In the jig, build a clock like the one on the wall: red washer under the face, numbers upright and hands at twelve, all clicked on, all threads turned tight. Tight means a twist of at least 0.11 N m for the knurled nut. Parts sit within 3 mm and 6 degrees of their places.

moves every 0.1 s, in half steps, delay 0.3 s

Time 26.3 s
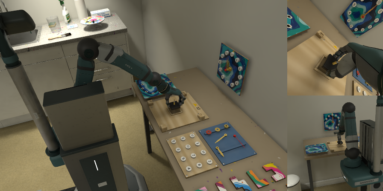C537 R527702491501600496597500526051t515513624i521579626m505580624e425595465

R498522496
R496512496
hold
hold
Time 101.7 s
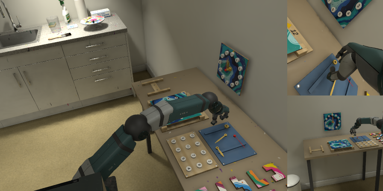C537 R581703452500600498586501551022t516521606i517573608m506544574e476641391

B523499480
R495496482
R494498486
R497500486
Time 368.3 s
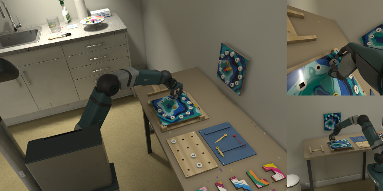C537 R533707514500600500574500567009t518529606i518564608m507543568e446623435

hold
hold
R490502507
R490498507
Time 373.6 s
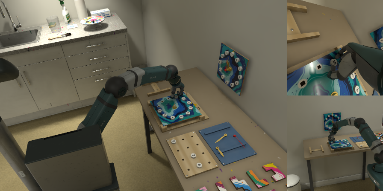C537 R532708514483597485572523566017t517524606i517569608m507543571e452631441

R490492505503502494500i500499500m500500502
R489498506504502493500
R489500506504500493500m500500502
R489500506504500493500
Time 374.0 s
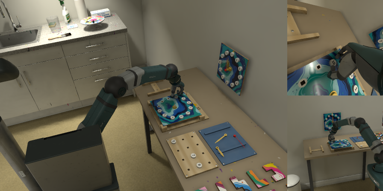C537 R532707514484598485572522566017t517524606i517570608m507543571e452630440

R489500506504502493500
R489500506504502493500
R489500506503502494500
R489500506503502494500
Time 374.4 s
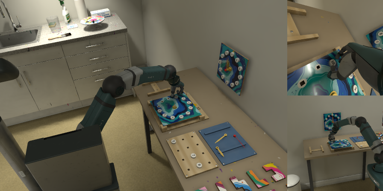C537 R532706514488599489573516566017t517524606i517569608m507543574e450628439

R488500508504500493500
R488500508504500493500
R488500508504502493500
R489500506504502493500
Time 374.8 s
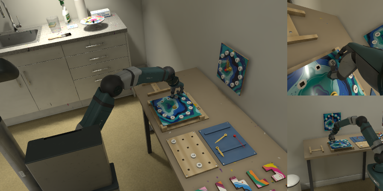C537 R532706514492599493574511566017t517524606i517569608m507543574e448626438

R489498506504502493500
R488500508503500494500
R489500509503500494500
R489500509503502494500
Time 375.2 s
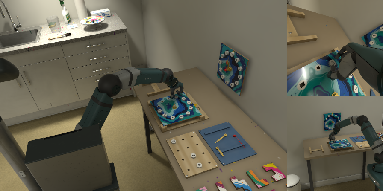C537 R532706514496600497574505567017t517524606i517569608m507543574e447624436

R488500508
hold
hold
hold
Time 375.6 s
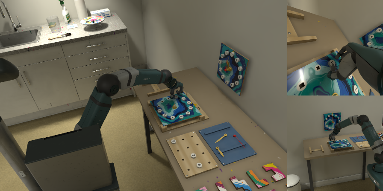C537 R532706514500600499574501567017t517524606i517569608m507543574e445623435

hold
hold
R488500510
hold
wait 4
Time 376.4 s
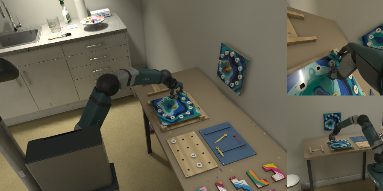C537 R532706514500600500574500567017t517524606i517569608m507543574e445623435

hold
R489504509t501505500i501494500
R489506509
hold
R488502508i500494500
Rt500502500
Rt499497500i500495500
Ri501494500
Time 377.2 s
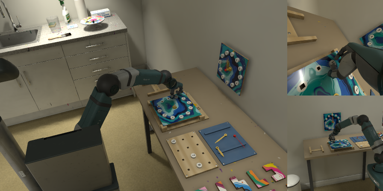C537 R532706514500600500574500567010t518529606i518564608m507543574e446623435

Ri501494500
Ri501494499
Rt500501500i500499499
R490506507t501507498i501495497m500500499
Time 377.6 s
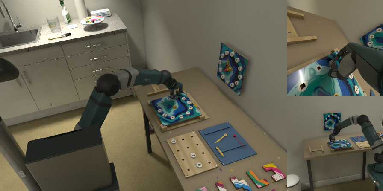C537 R532706514500600500574500567008t517528606i518558608m507543574e445623435

R490512507t501504500i500498500m500500501
R488514508t500505500
R488512508t500504501
R488516508t500504500
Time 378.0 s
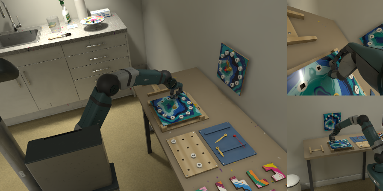C537 R532707514500600500574500567005t517528606i519553607m507543574e446623435

R488522508t500505500
R488526508t500505501
R488530508497500500500
R488534508t500504501
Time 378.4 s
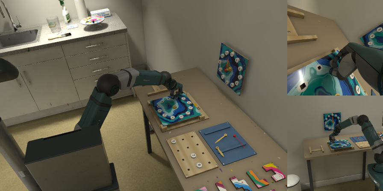C537 R532708514500600500574500567000t517534606i519551607m507543574e446624436

R488538508
R488540508
hold
hold
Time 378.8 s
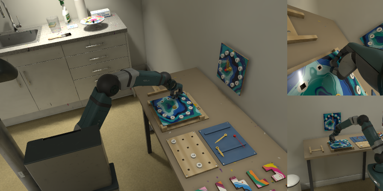C537 R532708514501600501574499567000t517538605i519551606m507543575e446624436

R489518506t500486502i497519503
R489498506t500481503i497526502
R490472507t500478502i496529501
R489452506t501483501i498519500
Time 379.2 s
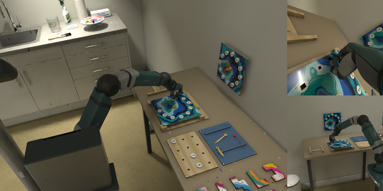C537 R532708514501600501575498567000t517539605i520551605m507543575e446624436

R482450502t500497499i500501500
R473460500t500504500i501493501
R456476492499500499500i501491501
R440490482499498499500t500504500
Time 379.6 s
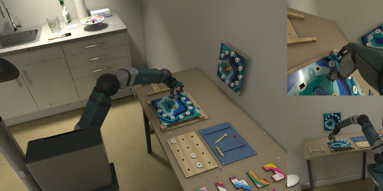C537 R532703514500600500574500567027t517518607i516579607m507543575e445623435

R420498472499498499500
R404500462499496499500
R395498457499496499500
R398498460497496500500
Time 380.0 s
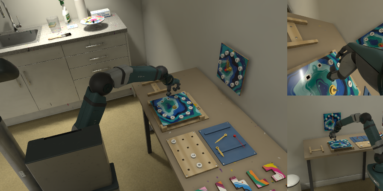C537 R526697510500600500574500568020t517522607i517572608m507543575e439617430

R416500473
R436502484497498500500
R459502497
hold
